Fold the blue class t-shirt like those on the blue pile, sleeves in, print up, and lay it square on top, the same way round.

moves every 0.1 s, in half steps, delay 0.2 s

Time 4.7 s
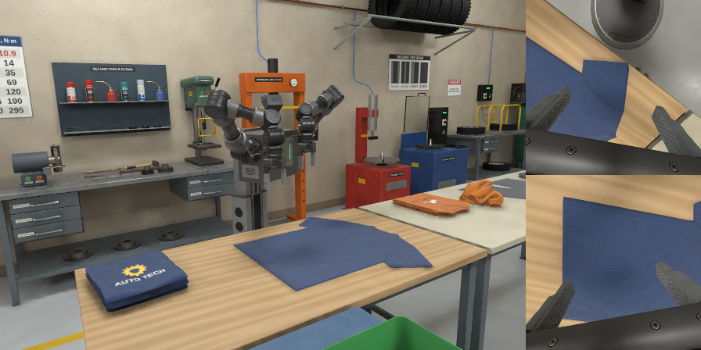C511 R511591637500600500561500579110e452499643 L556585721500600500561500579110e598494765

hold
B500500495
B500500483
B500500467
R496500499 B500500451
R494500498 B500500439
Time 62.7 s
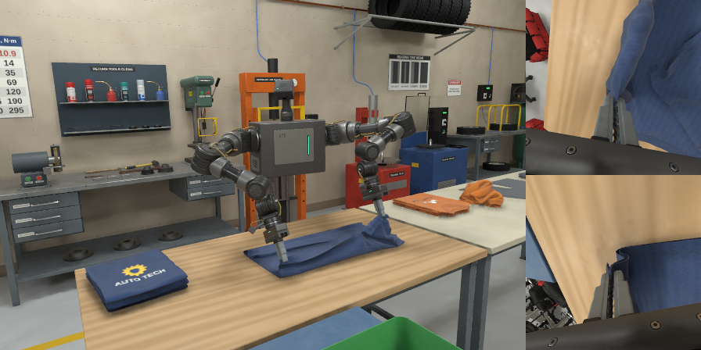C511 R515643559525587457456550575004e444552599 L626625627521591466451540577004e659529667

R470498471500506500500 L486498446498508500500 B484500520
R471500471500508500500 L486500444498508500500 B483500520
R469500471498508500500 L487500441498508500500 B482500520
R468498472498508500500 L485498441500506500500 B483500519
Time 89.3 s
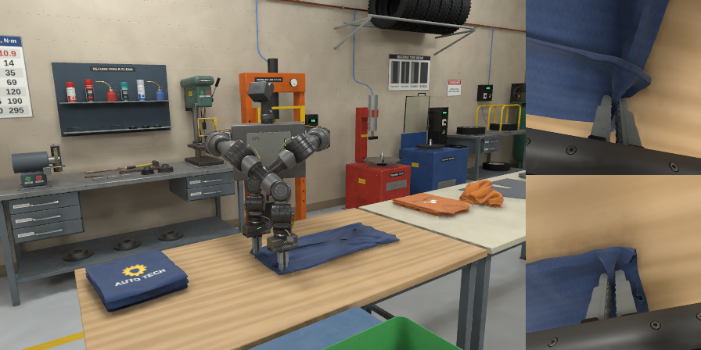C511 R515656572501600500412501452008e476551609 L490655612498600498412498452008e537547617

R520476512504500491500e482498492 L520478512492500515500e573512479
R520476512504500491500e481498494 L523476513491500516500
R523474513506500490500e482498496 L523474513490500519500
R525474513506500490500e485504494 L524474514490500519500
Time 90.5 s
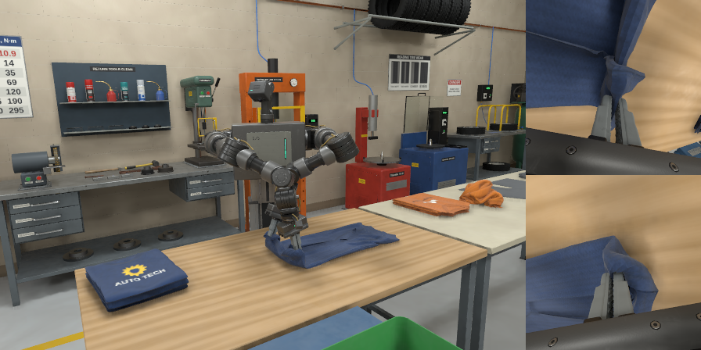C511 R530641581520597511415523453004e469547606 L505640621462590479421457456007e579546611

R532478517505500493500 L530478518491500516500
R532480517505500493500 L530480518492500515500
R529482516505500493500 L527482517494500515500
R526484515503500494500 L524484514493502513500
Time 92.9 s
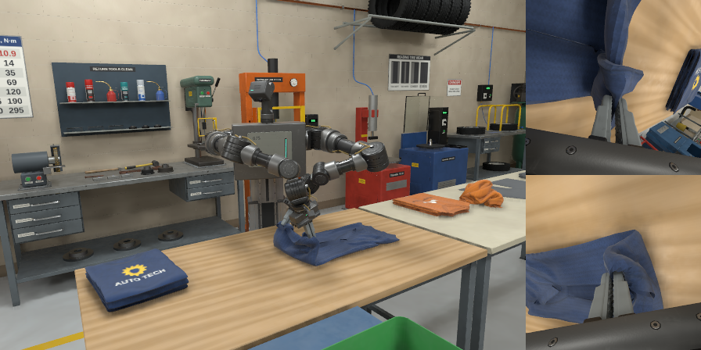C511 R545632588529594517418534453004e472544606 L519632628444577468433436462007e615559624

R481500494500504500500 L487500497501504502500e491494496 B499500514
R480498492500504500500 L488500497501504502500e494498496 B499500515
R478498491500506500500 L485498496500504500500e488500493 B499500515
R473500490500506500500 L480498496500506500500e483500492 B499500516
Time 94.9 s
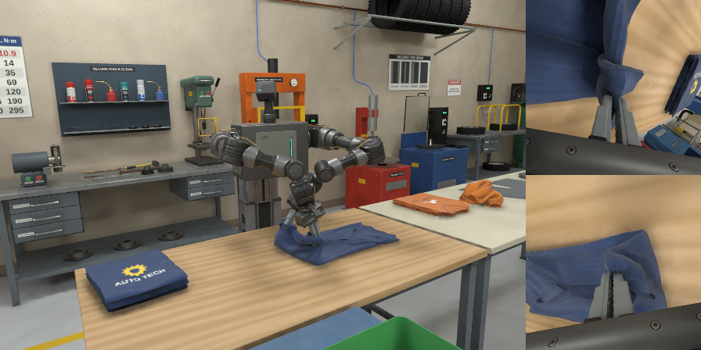C511 R550632590529594518420534451004e472544590 L522632629445577466435436460007e620556649

R455498483500510500500 L468498491500510500500 B498500525
R453500480500510500500 L468498490500510500500 B498500524
R451500479500510500500 L467500492500510502500 B498500524
R454500482500510500500 L467500491500510502500 B498500524
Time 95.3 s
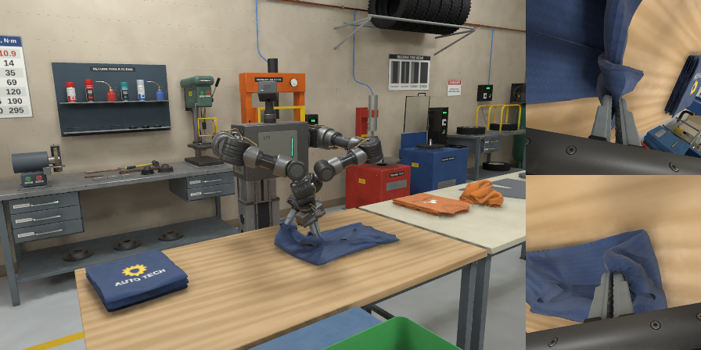C511 R550632590529594518420534451004e473543586 L523632629446577466435436460007e620555656

R456500481500510500500 L469500490500510500500 B498500524
R457500482500510500500 L471500492500510500500 B498500524
R457500484500508500500 L470500491498510500500 B499500522
R456500483500508500500 L470500493500510500500 B499500522
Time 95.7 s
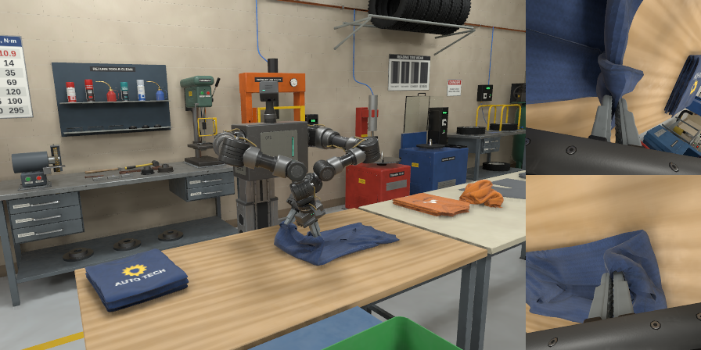C511 R550632590529594518420534451004e472543583 L523632629445577466435436460007e619556662

R456500482500510500500 L470498492500508500500 B498500521
R458500482500510500500 L472500492500508500500 B498500520
R462498485500508500500 L472500493500508500500e478496485 B499500519
R463498486500508500500 L474500493500508500500e477494485 B499500519
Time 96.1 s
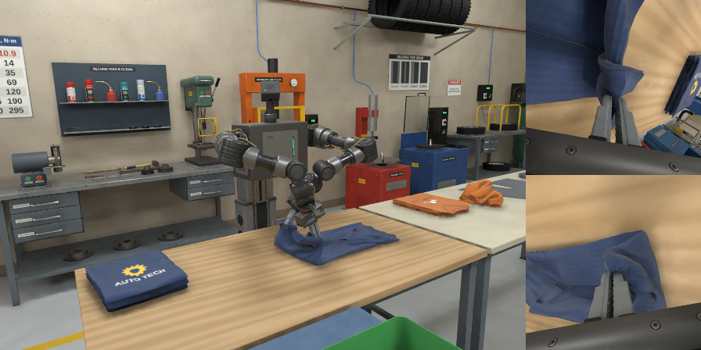C511 R549632589529594518420534451004e472544579 L522632628445577466435436460007e618556667

R465500486500508500500 L476498493500508500500 B498500518
R465500486500508500500 L476500492500508500500 B498500516
R467500487500506500500 L474498494500508502500 B499500515
R469500487500506500500 L476500494500506502500 B499500514
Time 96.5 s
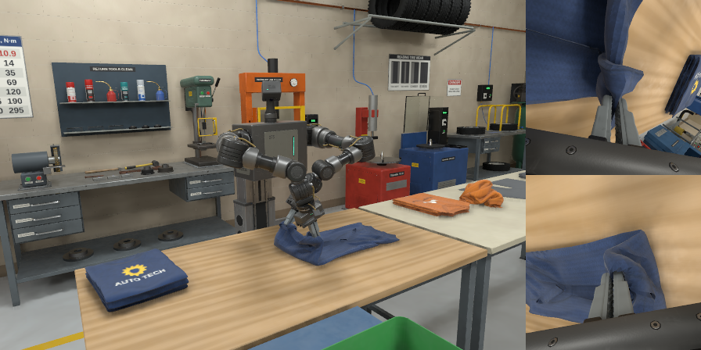C511 R549632589529594518420534451004e471543577 L522632628445577467434436460007e616555670

R471500489500506500500 L481500494500506500500 B499500512
R473500489500506500500 L482500496498506500500 B499500511
R475498491500506500500e476492499 L484498496498506500500 B499500510
R479500493 L484500498 B499500509
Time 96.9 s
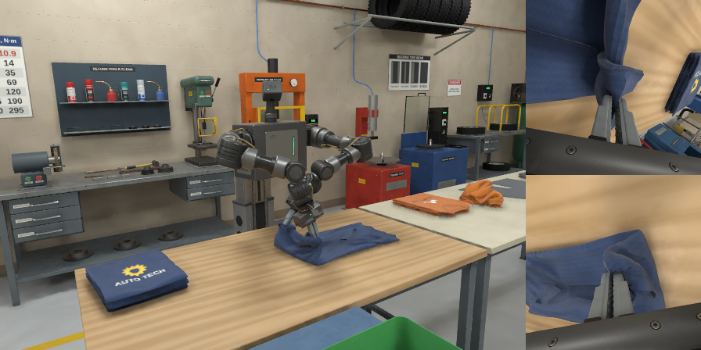C511 R548632589529594517419534452004e470544576 L521632628445577467434436461007e614556673

R483500494500504500500 L486498498500504500500 B500500507
R485500494500504500500 L488500498500504500500 B500500506
R485500494 L492500497 B500500504
R488500496500502500500 L492500497500502500500 B500500503
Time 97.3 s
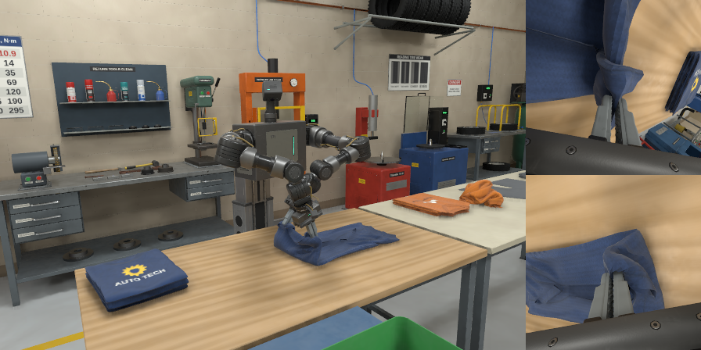C511 R547632588529594517419534452004e470543575 L520632628445577467434436462007e612556675

R490500498 L492500499500502500500
R492498499500502500500 L494500499
R494500499 L496500501500502500500
R496500499500502498500
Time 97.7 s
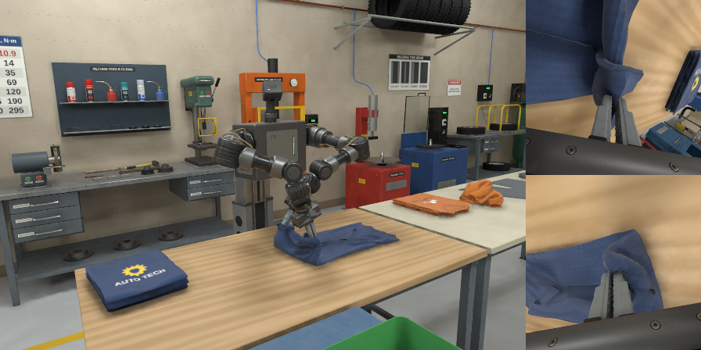C511 R545632588529594517419534453004e468543574 L519632628445577468433436462007e611556675

R498500500
hold
hold
hold
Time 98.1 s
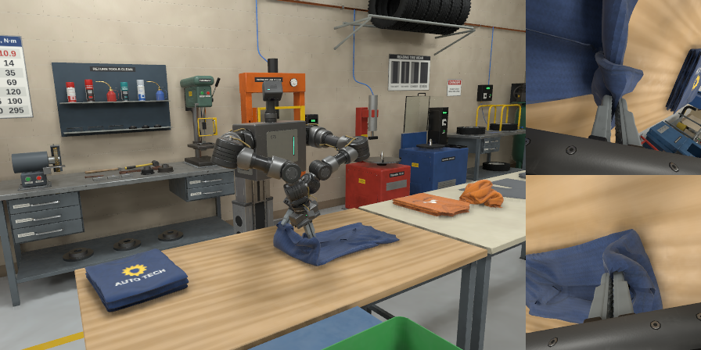C511 R545632588530594517418534454004e467543574 L519632628444577468433436462007e611556674

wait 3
R511496506500500502500 L511496508
R524492512497500504500 L524492514
R538488516497500506500 L535488520
R542486519497500508500 L539488524
R545484521497502508500 L542488527
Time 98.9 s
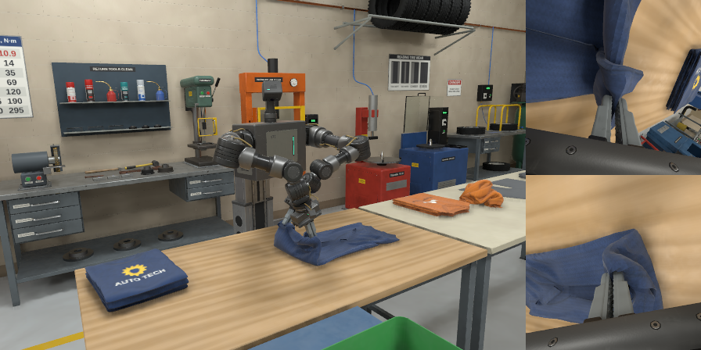C511 R547631589529594516418533454004e470542574 L521631629444577468433436462007e613555676

R547486522495502507500 L546488528500502500500
R551488524495500507500 L550488528
R554490527494500509500 L554490531
R558492530497500508500 L555494533e546488542
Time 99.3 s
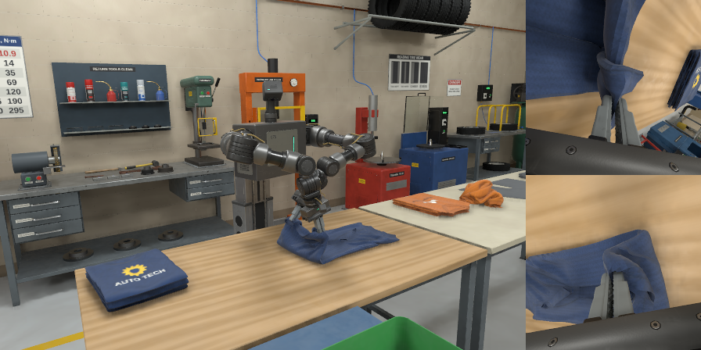C511 R556629593524596513416528453004e482540576 L530629634444577468433436463007e621553681

R560496530497500506500 L557496534e549484546
R560498530 L559498534
R560498530 L557498534
R562500532 L557502535
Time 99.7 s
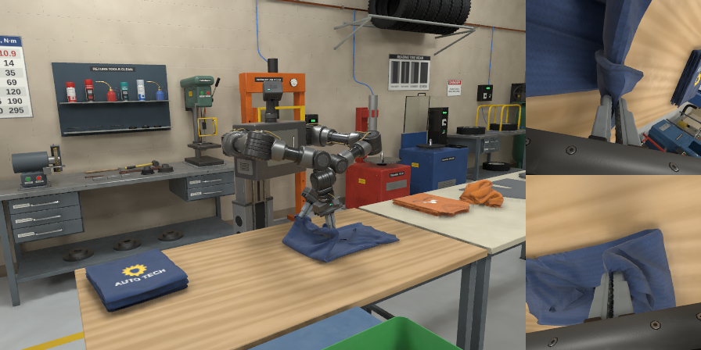C511 R567627598519598511415522453004e497538580 L541627641444577469433436463007e631551690

R562500532500500498500 L557500534
R560500530 L557500534
R556498529501500496500e546498528 L555500533
R554498529 L552500531
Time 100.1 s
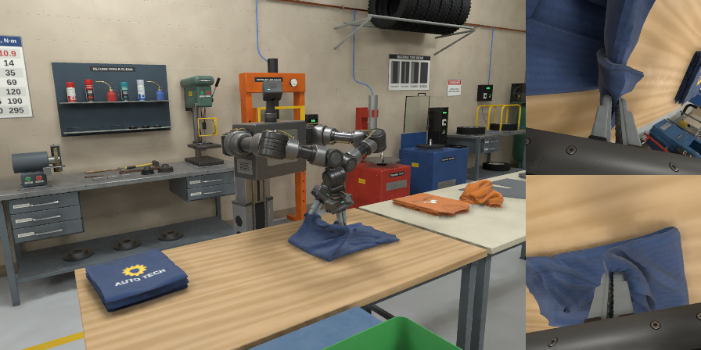C511 R580627605519598511415522452004e510539586 L553627648444577468433436463007e640550701

R550498526 L550498528e528490551
R547500526500502498500 L547498526e522486542
R543500523 L543500525
R535500520500500498500 L535500522
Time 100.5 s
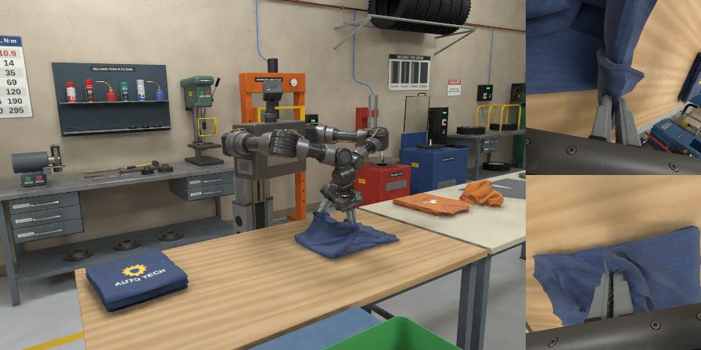C511 R591627610520597511415523453004e520539592 L564627654444577468433436463007e647549712

R530498515 L530500517
R518500511 L519500509
L508500503
hold
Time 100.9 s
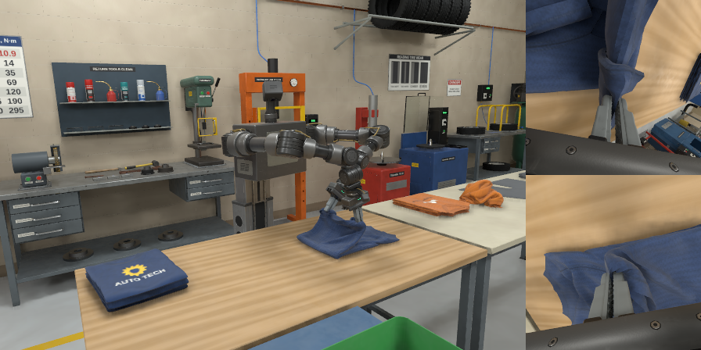C511 R599627615521597511415524453004e526540597 L572627658444577469433436463007e651547720

hold
hold
hold
hold
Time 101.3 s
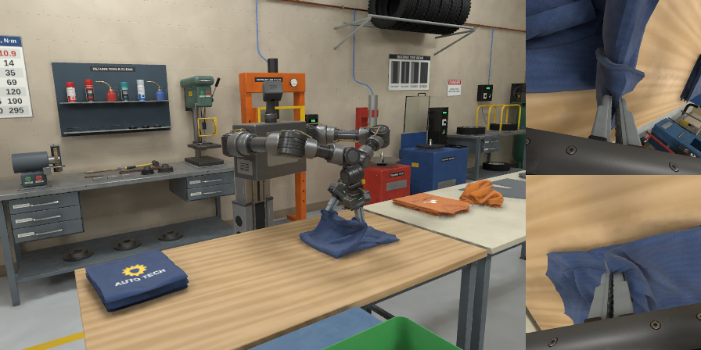C511 R600627615521597511415524453004e527540598 L572627659444577469433436463007e651547721

R500500500502500500500
hold
hold
hold
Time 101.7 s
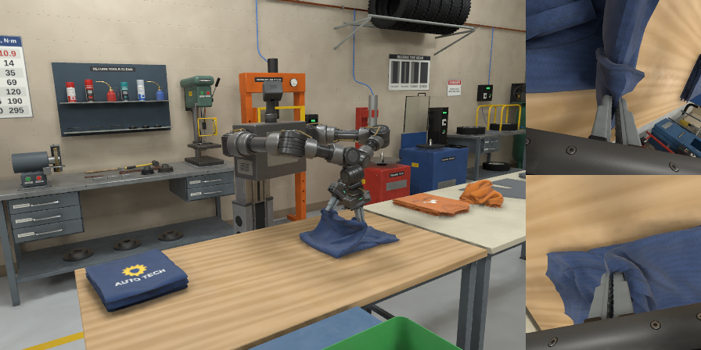C511 R600627615521597512415524453004e527540598 L573627659444577469433436463007e651547721

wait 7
R498498498 B500500501
R496498497 L498500498 B500500503
R496500497 B500500505
R496500497500502500500 L496500497500502502500 B500500507
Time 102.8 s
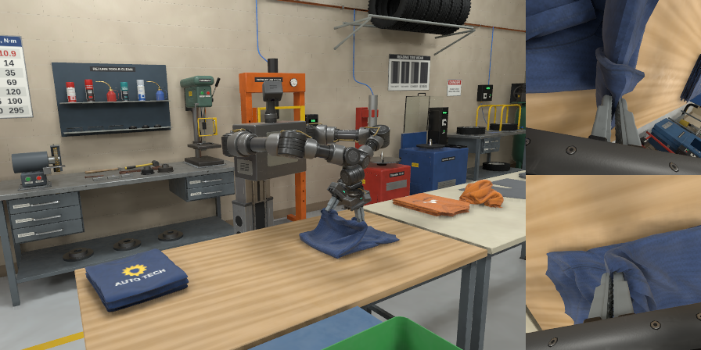C511 R600627615521597512415524453004e527541598 L573627659444577469433436463007e651547721

R495500495 L496500497 B500500509
R491498492500502500500 L495500495500504500500 B500500510
R486500489500504500500 L491500492 B500500511
R483500485 L490498490500504500500 B500500513
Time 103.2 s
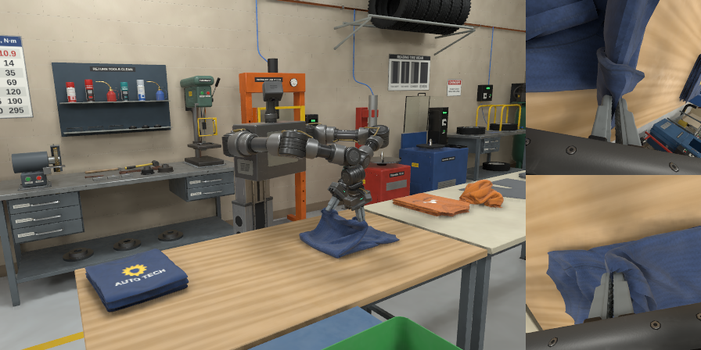C511 R601627616521597512416524452004e529541597 L573627659444576468434435462007e651547724

R481500482500504500500 L488500487500504500500 B500500515
R481498484500504500500 L488500487500506500500 B500500516
R480498481500506500500 L487500487500506500500 B500500517
R476500478500508500500 L485498484500506500500 B500500519
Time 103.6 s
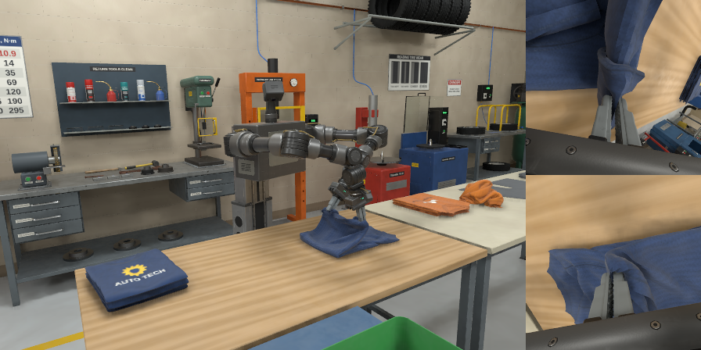C511 R602627617521597513416524451004e530541596 L574627660445577468434436462007e650547726

R473500475500508500500 L484498482500506500500 B500500520
R470500473500508500500 L482500481500508500500 B500500521
R468500473500508500500 L481500480500508500500 B500500521
R467500471500508500500 L479500479499508502500 B500500522
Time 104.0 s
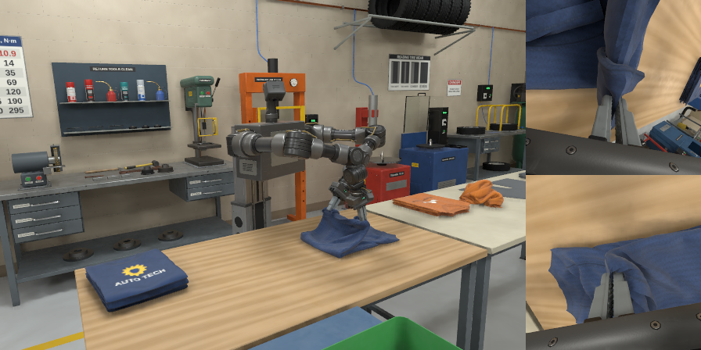C511 R603627618521597513416524451004e533541593 L575627661445577467434436461007e648547729

R465500470500508500500e465492472 L479500479500508500500 B500500523
R464500467500508500500 L478500478500510500500 B500500524
R465500467500510500500 L478498478500510500500 B500500525
R463500467500510500500 L477500476500510500500 B500500525
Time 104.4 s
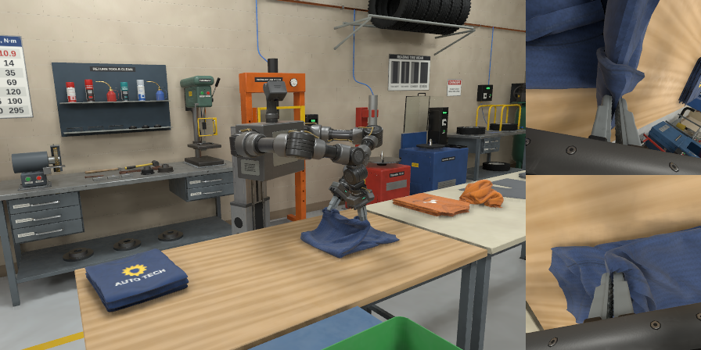C511 R603627619521597513417524450004e535540590 L575627661445577467434436460007e645547732

R462498466500510500500 L477500476500510500500 B500500525
R463498465500510500500 L478500476500510500500e484492459 B500500525
R461500464500510500500 L476500474500510500500 B500500525
R461500465500510500500 L477498474500510500500 B500500525
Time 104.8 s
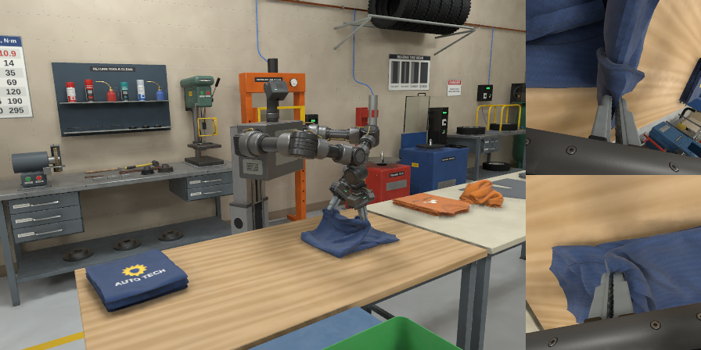C511 R604627619521597513417524450004e537540586 L575627662445577467434436460007e641547735

R460500463500510500500 L475498473499510502500 B500500524
R460500464500510500500 L477500475499510502500 B500500524
R462500464500510500500 L476500476500510500500 B500500523
R462498465500510500500 L477500476498510499500 B500500523
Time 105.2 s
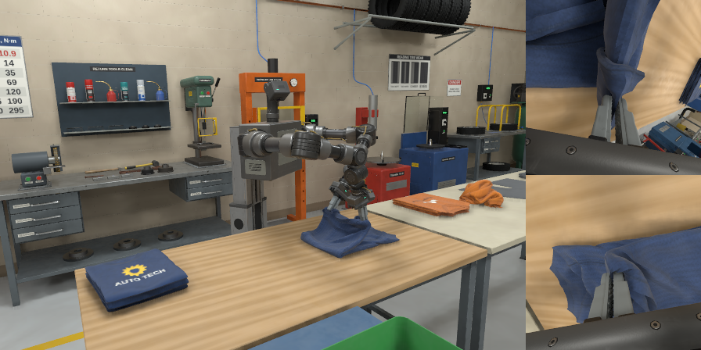C511 R604627619521597513417524450004e539540582 L575627662445577467435436460007e637546737

R463498468500510500500 L478498474498510499500 B500500522
R463500469500510500500 L478500475500508500500 B500500522
R465500469499508502500e463494477 L479498477500508500500 B500500520
R466500469499508502500e465492480 L480500480500508500500 B500500519
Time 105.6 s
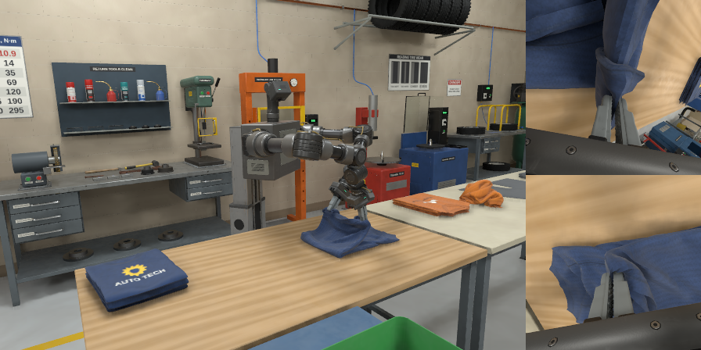C511 R604627619521597513417525450004e540540579 L575627662445577467434436461007e633547739

R469498470500508500500e464494479 L480498480500508500500 B500500518
R469500471500508500500 L480500479500508500500 B500500517
R471500475500508500500 L482500480500508500500 B500500515
R470504476500508500500 L483502483500508500500 B500500514
